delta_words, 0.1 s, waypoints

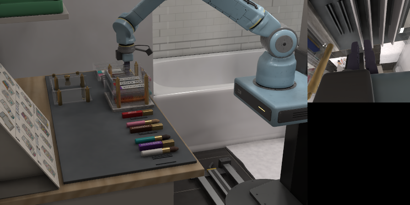R -114 596 1718, 0 100 0, -27 0 96, 10. Base. Camera 665, 0 39 92, 100 1 0

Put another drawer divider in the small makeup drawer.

R left 15 down 9 near 4 tipaway 0 B500500500
